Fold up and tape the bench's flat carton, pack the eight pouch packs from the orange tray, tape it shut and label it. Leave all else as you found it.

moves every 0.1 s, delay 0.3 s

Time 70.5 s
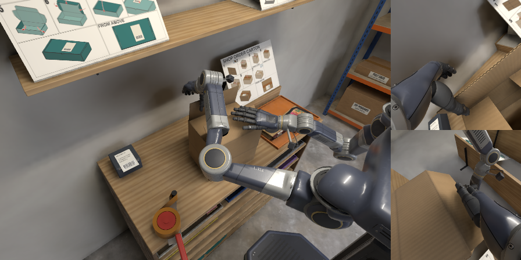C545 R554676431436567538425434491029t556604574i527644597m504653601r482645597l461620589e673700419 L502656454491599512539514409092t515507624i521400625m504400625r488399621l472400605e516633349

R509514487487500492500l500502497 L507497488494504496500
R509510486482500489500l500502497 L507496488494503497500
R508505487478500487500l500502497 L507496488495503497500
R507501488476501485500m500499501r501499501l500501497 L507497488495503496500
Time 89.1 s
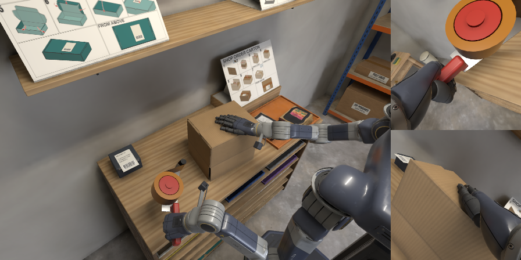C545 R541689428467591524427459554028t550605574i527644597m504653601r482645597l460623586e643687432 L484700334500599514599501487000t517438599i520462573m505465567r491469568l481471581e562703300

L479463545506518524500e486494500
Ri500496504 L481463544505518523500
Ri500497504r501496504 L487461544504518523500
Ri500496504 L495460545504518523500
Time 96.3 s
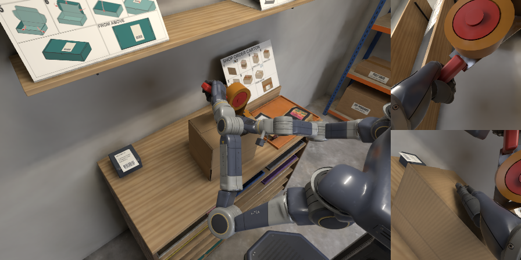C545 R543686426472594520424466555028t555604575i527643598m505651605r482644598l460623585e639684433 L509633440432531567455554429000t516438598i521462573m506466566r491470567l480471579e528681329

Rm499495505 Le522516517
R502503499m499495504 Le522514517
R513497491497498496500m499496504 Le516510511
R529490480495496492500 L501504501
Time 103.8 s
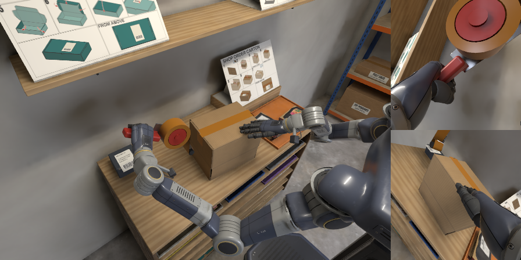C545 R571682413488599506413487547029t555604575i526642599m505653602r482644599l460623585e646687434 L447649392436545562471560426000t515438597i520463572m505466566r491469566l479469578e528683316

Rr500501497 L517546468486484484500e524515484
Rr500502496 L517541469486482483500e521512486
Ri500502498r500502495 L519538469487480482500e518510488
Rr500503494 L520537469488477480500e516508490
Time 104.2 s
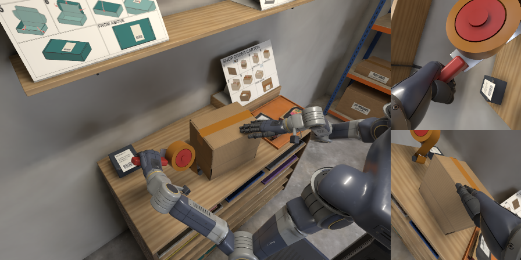C545 R571682413488599506413487547029t555604575i527644597m505653602r482644599l460623585e646687434 L454677375437569535498544410000t515438597i520463572m505466566r491469566l479469578e543694306

L521535468490475479500e512505491
Rr500500501 L522532468492474477500e509504492
Ri500499500r500499502 L524530469494472476500e505502493
Rr500498504 L525528469496470476500m500495499l500500498e504501493
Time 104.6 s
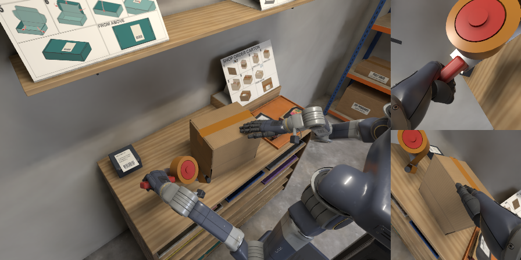C545 R571682413488599506413487547030t555604575i526645596m505654602r482645596l460623585e646687434 L461694362448585506531525408000t515438597i520463572m505465566r491469566l479469578e549697303

Ri500499501r500499502 L526526469499468476500t506483472l499500498e505501493
L528524470502467476500m501494501e506502493
L529521471504467478500m502494501l499500498e509503494
Rm500481517 L528518473506467480500t506483472m503493502e514506494
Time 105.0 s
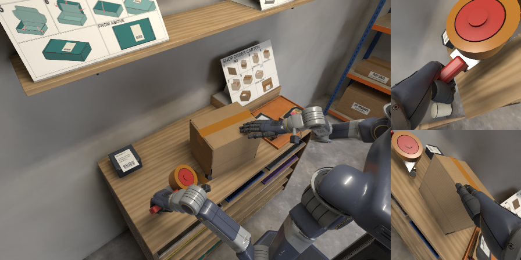C545 R571682413488599506413487547030t555604575i526644596m505654602r482645596l460623585e646687434 L472708347481596481570500429000t515438597i520463572m505466566r491469566l478469578e553699300

L527515475508468483500e517506497
L525512478508470486500e519508498
L523508482508474490500e520508500
L519505486507478493500e520508501
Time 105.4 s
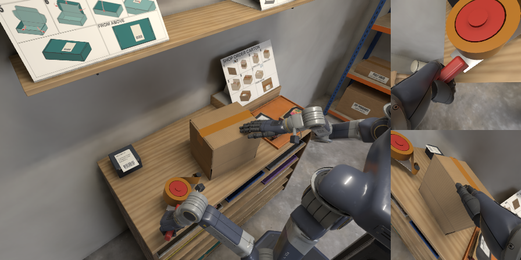C545 R571682413488599506413487547029t555604575i526644597m504654602r483645598l460623585e646687434 L486719334520597486593476470000t515439597i520463572m505466566r491469566l477469577e557700299

L514503490506483495500e516505502
L509501494504489497500e512504501
L505500497503494499500e508503500
Le505502500
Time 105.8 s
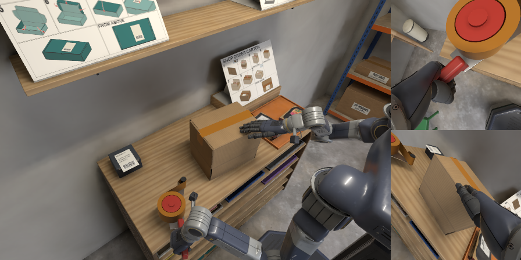C545 R571682413488599506413487547029t555604575i526644597m504654602r483645598l460623585e646687434 L497724326537592511592462508000t515439597i520463572m505466566r491469566l477469577e567703299

Rm501480517 L501498500
L501497500501501502500
hold
L500501501502500502500
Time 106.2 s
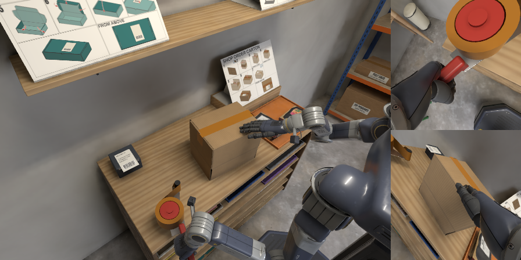C545 R571682413488599506413487547029t555604575i526644597m504654602r483645598l460623585e646687434 L499724325539591516590459515000t516439597i520463572m505466566r491469566l477469577e568704299

L500514501502500502500e512506512
L501526500502500503500e519509519
L502529501e520508519
L501525501e516505517
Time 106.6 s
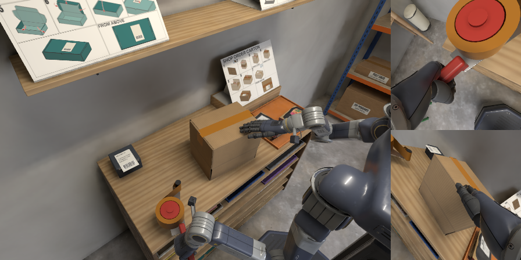C545 R571682413488599506413487547029t555604575i526644597m504653602r483645598l460623585e646687434 L499725325538591516591460514000t516439597i520463572m505465566r491469566l477469577e569704300

L501518500
L501510500
Rm501481517 L501503500
hold
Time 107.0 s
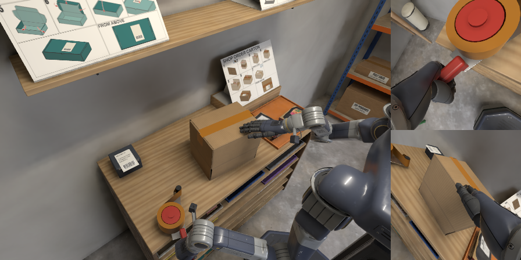C545 R571682413488599506413487547029t555604575i526644597m504653602r483645598l460623585e646687434 L499738325537591517591461514000t516439597i520463572m505465566r491469566l477469577e576707308

hold
hold
hold
L500498500
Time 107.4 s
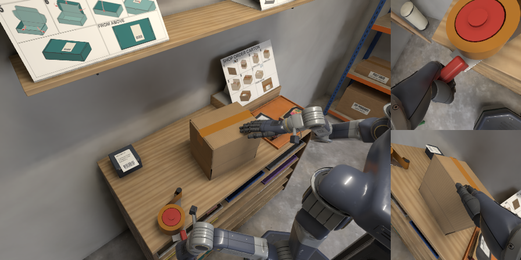C545 R571682413488599506413487547029t555604575i526644597m505654601r483645598l460623585e646687434 L499740325536592517591461514000t516439597i520463572m505465566r491469566l477469577e577707308

hold
L500498500
Rm501480518 L500498500
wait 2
L501499500500500501500t504483477i500503496m500496499r500500496
Lt503485482i500505511m500496504r500500497
Lt492504512i501491540m500491526r500501510l500498503
Rm500480518 Lt491539527i502460553m500463553r497481543l501484522
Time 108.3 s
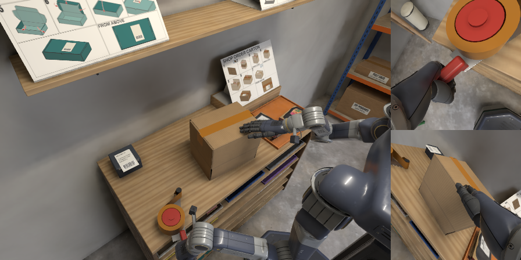C545 R571682413488599506413487547029t555604575i526644597m505654602r483645598l460623585e646687434 L499740325536592516591461514000t516439597i520463572m505466566r491469567l477469577e577707308

Lt495565522i504430546m500441557r496445554l500458531
Lt502558509i502445518m499437533r493428538l497439520
Rm500480517 Lt509536498i498473498m499461507r500450511l495449502
Lt507514497i498491497m499482499r501478498l497475495
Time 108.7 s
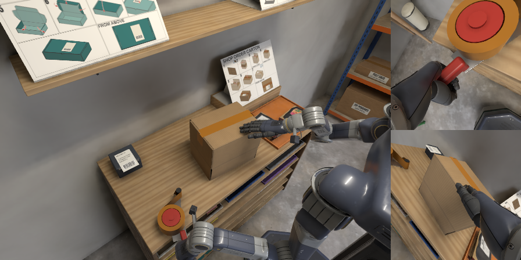C545 R571682413488599506413487547030t555604575i526644597m504654602r483645598l460623585e646687434 L498739325536592517591462514033t506476625i523424627m505433619r488449612l477450602e577707308

Li499494498m500494499r502491498l498490496
Rm501480517 L500498500l499495498
L496489499t501500500m500501500l499495498
L492478496m500501500
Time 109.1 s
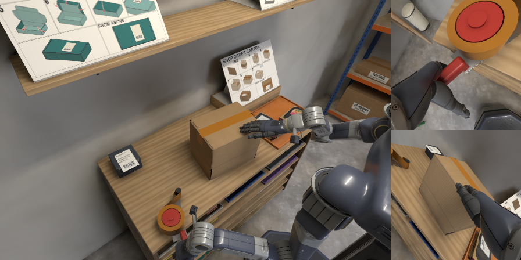C545 R571682413488599506413487547029t555604575i526644597m504653602r483645598l460623585e646687434 L498739325536592517591462514096t514512623i522397625m504394626r487398622l473401605e577707308

Rm500480517 L487466494
L484458492
L483455492
L484455492
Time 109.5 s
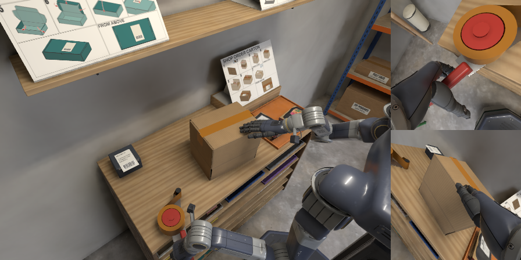C545 R571682413488599506413487547029t555604575i526644597m505653602r483645598l460623585e646687434 L496733324536592517591462514096t515512623i522394624m504394625r488394622l472397603e573707306

L484455492e463479481
L485460493
L492476496
L498492499
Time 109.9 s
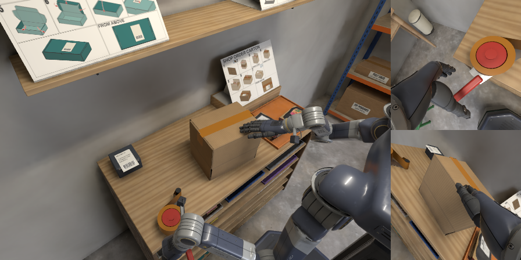C545 R571682413488599506413487547029t555604575i526644597m504653602r483645598l460623585e646687434 L487711320536592517592462514096t515512623i522394624m504394625r488394622l472397603e554698296

hold
hold
hold
Lt518491502i500493497m500496499r500499500
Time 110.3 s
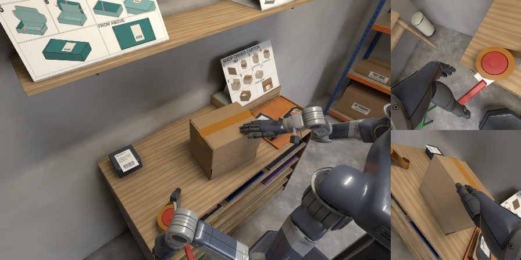C545 R571682413488599506413487547029t555604575i526644597m504653602r483645598l460623585e646687434 L485705319536592517591462514096t515512623i522394624m504394625r488394622l472397603e549695294

Lt548460496i502480489m500485497r499491497l499496498
Lt558430478i504472482m500472491r497479490l495492495
Lt534413459i505470476m501463482r496473484l492487490
Lt492421455i503480482m501475485r496473481l491487488
Lm500488490l493489488
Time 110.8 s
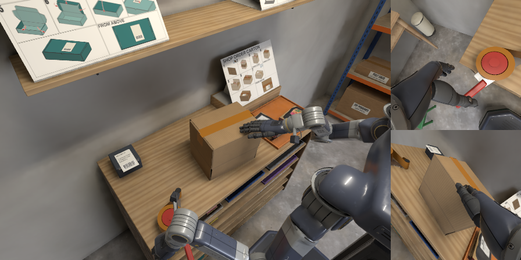C545 R571682413488599506413487547029t555604575i526644597m504653602r483645598l460623585e646687434 L485705319536592517591462514091t552488623i523382619m504383624r487387620l471395602e549695294

Lt485483491m500493493r499492492
Lt491495499r500497496
R502504500 L503497504502501499500t495498500r500500499
R504487502495501496500m501481517 L508490519509502497500m500499499r500501500l499497496
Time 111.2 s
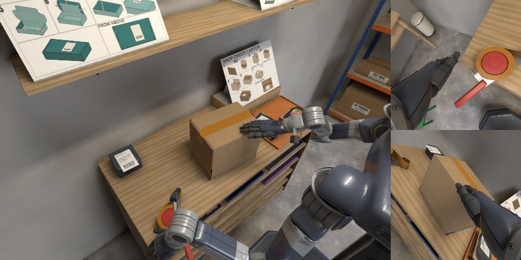C545 R571682413488599506413487547029t555604575i526644597m504653602r483645598l460623585e646687434 L485705319536592517591462514028t561398574i526360602m504351606r483356599l462381591e549695294

R507472506492503499500 L513483534516502496500r500501500
R514474512487508506500m499486512 L515480540519503495500r499497495e496500509
R522483517483512513500m499502499 L517479540520503495500r499495494e497498500
R525489518483514516500m499513489 L517479540520503495500e498496493
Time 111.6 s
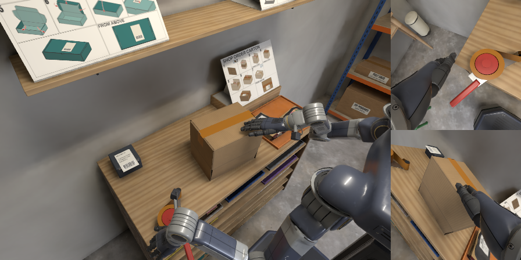C545 R572677413489599503413489548023t555604575i526644597m506641613r483645598l460623585e644685435 L487703325539589525591458508028t555396574i526360602m504347602r483359603l461380589e549695295

R525490517483514516500m499515487 L516480540520503495500e500496490
R522492517483514516500m500510490 L515481540520503495500r500501500e501497492
R519494517483514516500m500507493 L515481540521503494500r500497496e502502502
R516497516484513516500m500504495 L515481541521503494500e504507511
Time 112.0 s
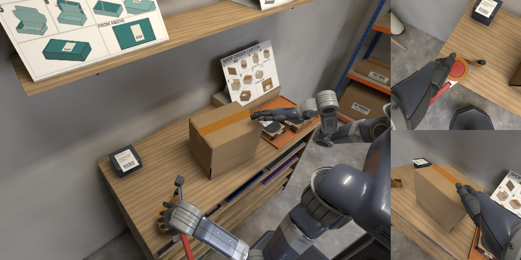C545 R580670420469594483426487566024t555604575i526644597m504644612r483645598l460623585e651690432 L494693344546575547587452490028t555396574i526360602m504347602r482358601l461380588e547694296

R512500516484513516500 L516481542520502495500
R506504515483514516500 L516481541520502495500
R500508514483514517500 L516482541520503495500
R494512514483514517500 L515484541520503495500r500501500
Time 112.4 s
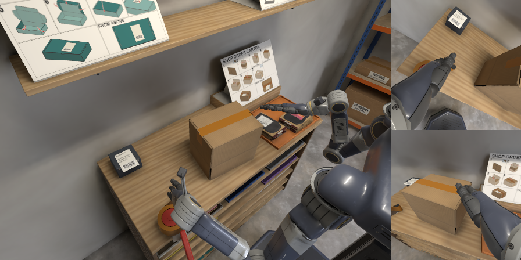C545 R586667427443577470444490582029t555604575i526644597m504653603r483645598l460623585e662701418 L500684362554554564582451471028t555396574i526360602m504347602r483358601l461380588e548695296

R490514513483514516500 L515486541519503495500r500497496
R487516513484514516500 L516492541517502497500
R486517513484514517500 L517500541515501499500
R484519512483514517500 L517510541512501501500
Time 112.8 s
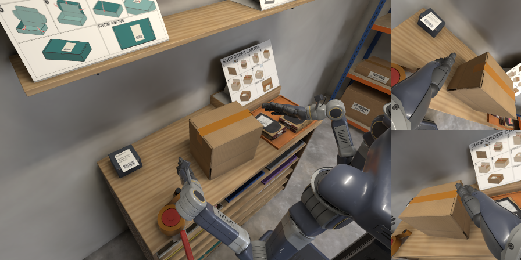C545 R583671434418547468466504594029t555604575i526644597m504653602r483645598l460623585e668708391 L508675383562526574576457452028t555396574i526360602m504347602r483360603l461380588e552700306

R482522511483513516500 L516517541510500503500
R477527508488510511500 L516522540509499505500
R476528505494506506500 L516523536508499505500
R485517502498502503500 L510514521
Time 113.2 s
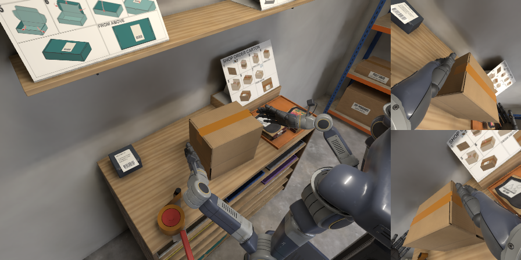C545 R576677439405522476480520596029t555604575i526644597m504653602r483645598l460623585e670708378 L514677399563513576575467443028t555396574i526360602m504347602r483358601l461379588e558703311

R496505500 L504505506r500501500
Lr499497496
L501499499
hold
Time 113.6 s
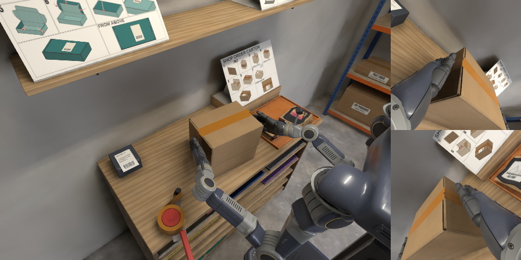C545 R568686441402511481485527595029t555604575i526644597m504653602r482645598l460623585e672708374 L518684412562509578577476441028t555396574i526360602m504347602r483358601l461379588e566706315

hold
R496500498 L504500502r500497496
R488500494 L509500507
R482500491 L513500510
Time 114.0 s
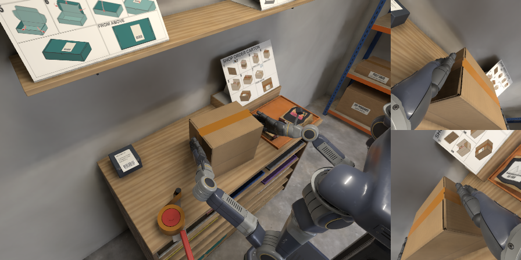C545 R568686441402512482485526595029t555604575i526644597m504653602r482645598l460623585e672708374 L518684412562509578577476442028t555396574i526360602m504347602r482358601l461379588e566706315

R481500490 L514500510
R486500492500501500500 L512500508
R492499495r500500499 L508499505500501500500i501497497
R494488497494498498500m500499502 L507488504495502497500i501498497r499498497
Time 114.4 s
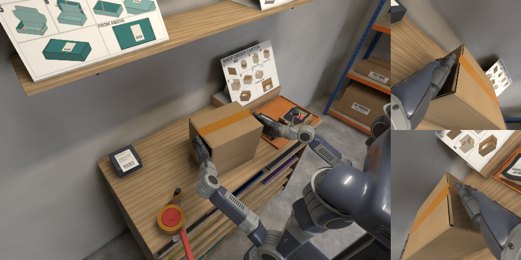C545 R562686439402512481485526595029t555604575i526644597m504653602r482645598l460623585e672708378 L522684415562509578577475442028t555396574i526360601m504347602r483358601l461379588e567706316

R494470501486497493500i501497504r500498502 L505470506488502492500i501498497r500502502
R494462504481497489500m500497504r500499502e475490585 L504462508482502488500r500499498l500498497
R494466506478497488500t501500500i501496505m500496505 L504466510479501486500l500498497
R495475506477496487500i500495506m500494507r500497504 L504474511478501485500i501499497m500501501r499499497l500498496e440465514
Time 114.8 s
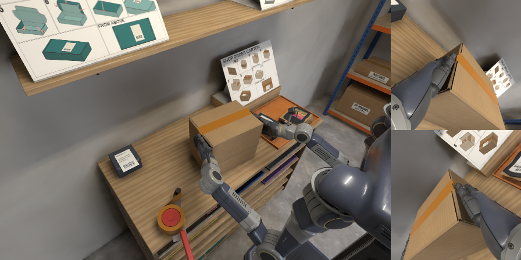C545 R559683439403514483488532594032t555604574i526646593m504657597r482647594l460623585e670708384 L523681417561512578578470444030t555396574i526357597m504346601r482355598l460379587e566706316

R495482505477496487500i500495506 L504482510478501485500i501499497m500502502r499500498
R494488505478496487500t501499500i501495506m500494507r500497504 L503488510478501485500i501499497r499500498l499498496
R494493506478496488500t501500500i501495505m500494507r500496504 L502494511479501485500i501500498r500503501l499499496
R494499507477496488500t499500500i501495505m500494507r500497503 L502500512479501485500i501499496m500503503r499500497
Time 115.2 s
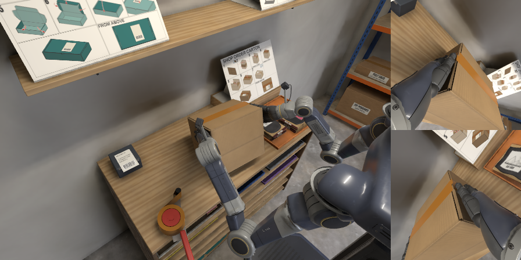C545 R558670444407528475499565576031t556604574i526645595m504656599r482647595l460623585e655698423 L522668421563526573568436463030t555396574i526356597m504345600r482354597l460378586e537691322

R493506508477496488500t499500500m500494507r500497503 L501505512479501484500i502499496m500504504r499500497
R493512508477496488500r500497504e485479516 L501511512479501484500i501500499m500504505r499500497
R493518508477497488500i501496504 L500518512479500484500i501501501m500503504r500501500l501501501
R494525508477498488500 L500526512479500484500i499502504m500504505l501500501
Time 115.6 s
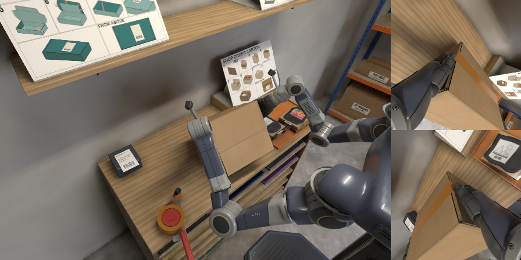C545 R556670447413536465512583554030t556604574i527643597m505654601r482645597l460623585e647688433 L521668424568534565555417486032t555396574i527354593m504344598r482353593l460377583e527680329

R494531508477498488500r500498502 L500532512479500484500t501501501i499502505m500506507r500501502l500500502
R494535507477498488500r500497503 L501536512480500485500i499503505r500501503e501479529
R494537506479498489500r500498502 L501537511482499486500t501501502m500506507r500501503l500502503
R495533504483498492500i500497503r500497502 L501532509486499487500m500506508r501502503l500501501
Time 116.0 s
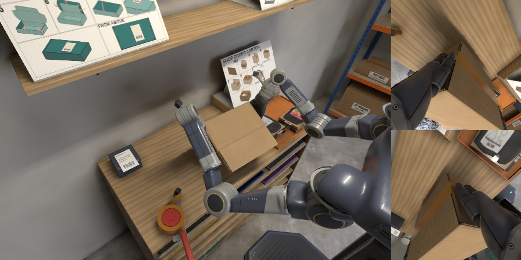C545 R554682453423539449533592521029t555604574i527642598m505654602r482645598l460623585e640679439 L519680429576537553532407520032t555396573i528354593m505343597r482353592l460376583e522667344

R496521500489499497500 L503521505492500492500i499504504r501502503l500501502
R497510497m500495505 L505510502498500496500t501501501m500508509r501502503l500501502
R498504495i500498503r500497504 Lt500501501i499503504m500508509r500502503l500501501
Rr501497503 Li499502503r500502503
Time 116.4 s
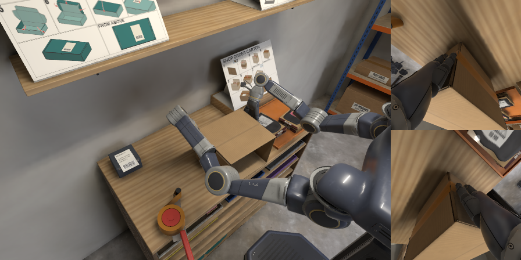C545 R553695456431538439547588502029t555604574i527642598m504653602r482644598l460623585e635674440 L517693432581536546518410540032t556396574i527355594m504344599r482354594l460377584e524661353

Ri499498503r501497504 Lt499500500i499502503r500502503
R497501496i499498502r500498503 Li499503504r500502503
R499501497m500496504 L504500501t499499500m499506506r500502504
R505500501i500499501r500499501 L498500497t499499500
